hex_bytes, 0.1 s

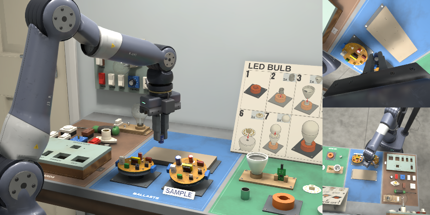R -6 457 1229, 0 100 0, 79 0 62, 14. Camera 561, 0 29 96, 100 1 0

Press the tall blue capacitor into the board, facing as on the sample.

81773580C800804A99FFF
